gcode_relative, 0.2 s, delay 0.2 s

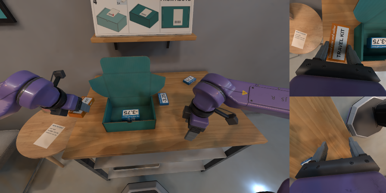R 335 -204 77, 0 0 -100, -93 38 0, 68. L 445 244 121, 45 -5 -89, -19 -98 -4, 55. Base. Head -5 45. Camera 131 -6 484, 70 -6 -71, -8 -100 0

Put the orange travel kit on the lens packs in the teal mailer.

T2 G91 G1 X2.5 Y-46.0 Z-0.2 A-2.5 B-0.5 C-18.8 S46.0
